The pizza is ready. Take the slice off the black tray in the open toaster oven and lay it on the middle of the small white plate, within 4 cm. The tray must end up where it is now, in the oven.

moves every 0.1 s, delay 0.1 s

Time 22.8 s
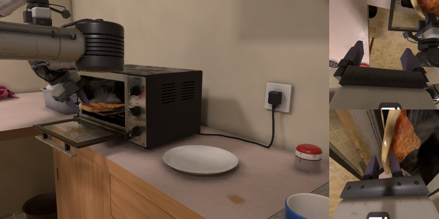C512 R437546487542583536563444554030e470498408 L398497514500600500561500421094e327471550

R501501501504500495500
R501501501507500492500
R502502502510500489500
R502502502511500487500
R502502502512500486500
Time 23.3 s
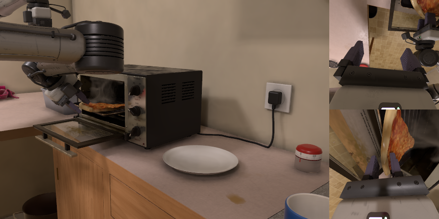C512 R438547487553572545555431547030e470499408 L398497514500600500561500421094e327471550

R502501502512500486500e497503505
R502502501512500486500e496494509
R502501502512500486500e494487513 Le497497500
R502501502511499487500e490478519
R502500503509499490500e486468523
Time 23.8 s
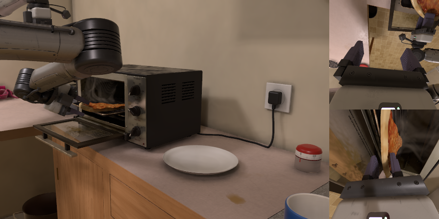C512 R439548488567546558535411530030e468498412 L398497514500600500561500421094e327471550

R504500503506500493500e485464523
R507497505503501496500e490474514
R508494506
R507495505500500500500
R507491505500500500497
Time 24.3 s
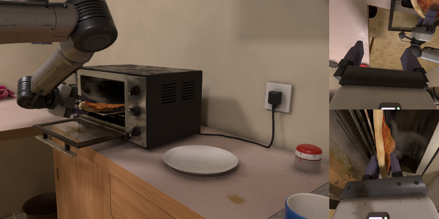C512 R442546491571535561526406523030e462485421 L398497514500600500561500421094e327470550

R511494509
R515498514
R518501516500500500497
R518502516
R516502514500500500497
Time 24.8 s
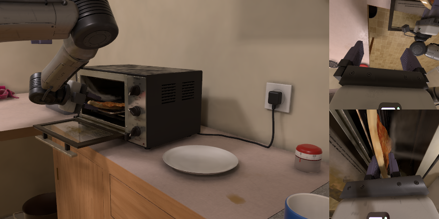C512 R449545497571534561526406523024e463484419 L398497514500600500561500421094e327470550

R513502511
R507501506500500500497
R503500502
R500500500500499500497
hold
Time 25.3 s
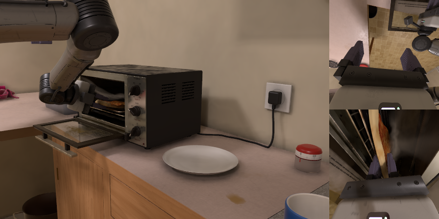C512 R453545500571535561526406523015e463484419 L398497514500600500561500421094e327470550

R500500500500500500497
hold
R500499500500500500497
R499498499
R496494496
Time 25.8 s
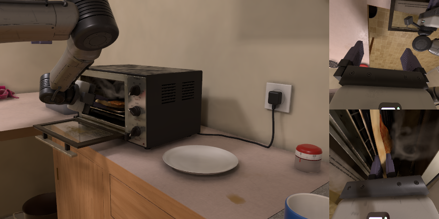C512 R453545500571535562526406523012e463484419 L398497514500600500561500421094e327470550

R491488492
R484480487e498484499
R479475482e498481498
R474475478e498483498
R472477475e497485499
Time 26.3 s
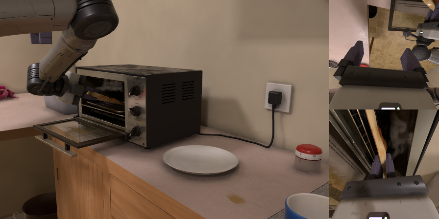C512 R446537494571535562526406523011e463479418 L398497514500600500561500421094e327470550

R469481474e496488502
R468483473e489482508
R469486474e482472514
R473488477e477466516
R480491482e477469514
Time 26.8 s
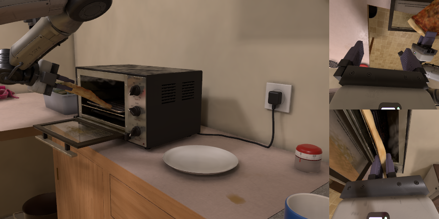C512 R430528480571535562526406523011e459469420 L398497514500600500561500421094e327470550

R487494488e481477510
R494497495e489488506
Re496496502
R500500500
hold
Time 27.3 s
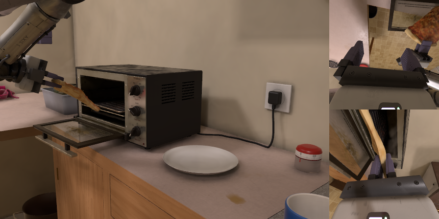C512 R425525476571535562526406523011e452459424 L398497514500600500561500421094e327470550

hold
hold
hold
hold
R504500495500503500500e498497500
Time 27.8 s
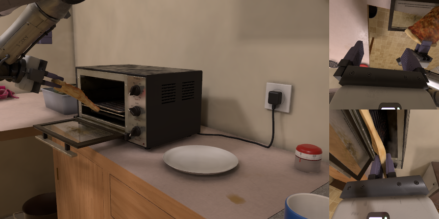C512 R425525476571535562526406523011e452459424 L398497514500600500561500421094e327470550

R508500490500507500500e497493500
R514500483500512501500e494485499
R518500477500515502500e491482498
R521500473500517502500e494483495
R522500471499519502500e496484493
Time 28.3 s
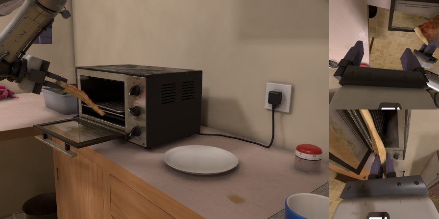C512 R431526468580536548532407518011e450454423 L398497514500600500561500421094e327470550

R524501470499519502500e503490489
R526500469499519503500e512496483
R531500465499518503500e520500474
R537500463499517503500e523499466
R541501463499512502500e524497458
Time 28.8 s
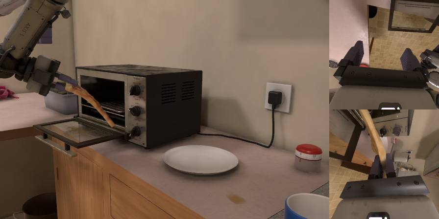C512 R445526452589541519541409508011e454450416 L398497514500600500561500421094e327470550

R543500466499507502500e525497450
R545500469499502502500e526500441
R546499471500498502500e524501434
R547499472500496502500e524511425
R546500472500496502500e523524417
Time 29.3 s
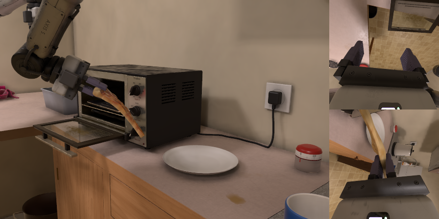C512 R469526435588545513545411506011e467449388 L398497514500600500561500421094e327470550

R547501474499496502500e519536413
R549502477499495502500e511541416
R551506484500494502500e504543430
R551510493500493501500e500542449
R551515506500491500500e501541470
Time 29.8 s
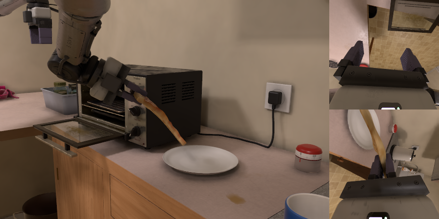C512 R494528424585549520548413511011e474467347 L398497514500600500561500421094e327470550

R549518516500490500500e503533489
R545520524500490500500e506522506
R541523529501490500500e507521514
R532528527500490501500e507521519
R522533520500492502500e506518518
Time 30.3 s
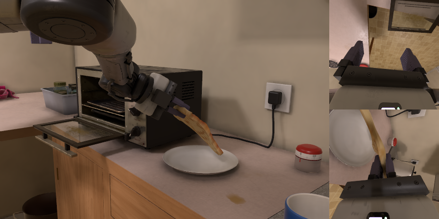C512 R518539433580550533546413519011e476482342 L398497514500600500561500421094e327470550

R506535511500494503500
R494536503499497504500
R487536498498499505500
R489532497497500506500
R493528498497500507500
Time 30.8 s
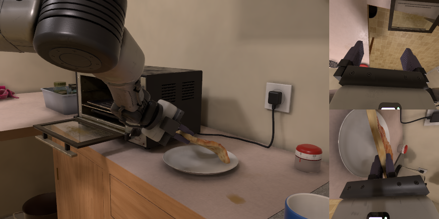C512 R518557435574556537550417525011e478490347 L398497514500600500561500421094e327470550

R497525499497500508500
R499521499497500507500
R499516500497500506500e501508503 L500500500
R500509501498500504500
hold
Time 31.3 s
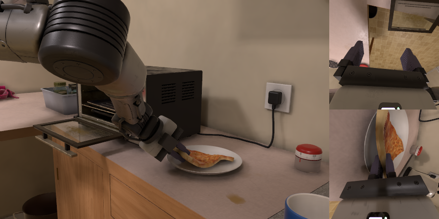C512 R516568434567566534559425529011e478495349 L398497514500600500561500421094e327470550

hold
hold
hold
hold
R500500500500500500515
hold
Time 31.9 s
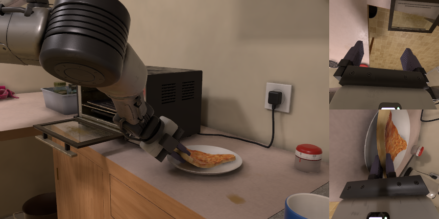C512 R517568435567566533560425529011e478495349 L398497514500600500561500421094e327471549

hold
hold
hold
hold
R496498498
R489495494
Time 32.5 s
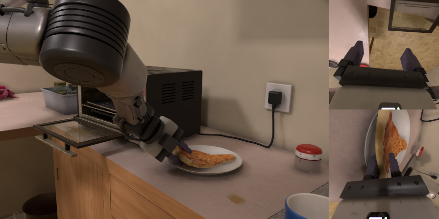C512 R517568435567566533560425529026e478495349 L398497514500600500561500421094e327471549

R481490491
R477486489
R474478487500500500511
R472469486e494485478 Le500500500
R471463486500500500520e493481478
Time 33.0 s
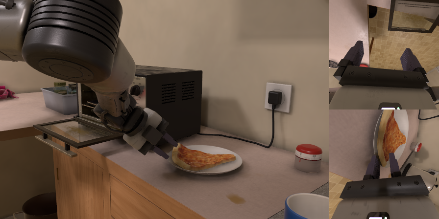C512 R506560429567566533560425529026e477493342 L398497514500600500561500421094e327471550

R472461486
R476467488500500500515
R483476491
R490486495
R496494498
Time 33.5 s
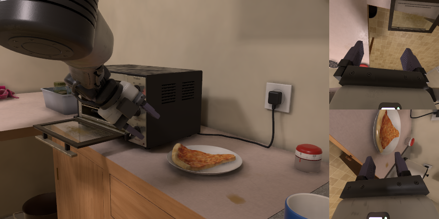C512 R494544423567566534559425529050e473486332 L398497514500600500561500421094e327471550

hold
hold
hold
hold
hold
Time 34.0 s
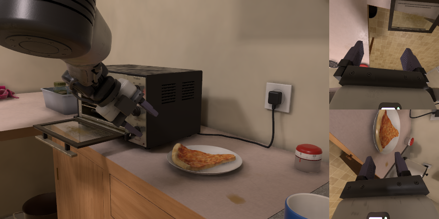C512 R493543423567566534560425529050e473486331 L398497514500600500561500421094e327471549

hold
hold
hold
hold
hold
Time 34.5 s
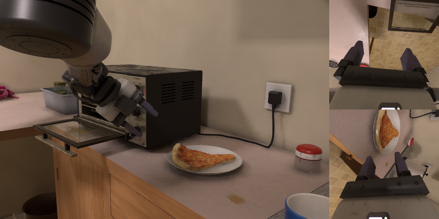C512 R493543423567566534560425529050e473486331 L398497514500600500561500421094e327471549

done
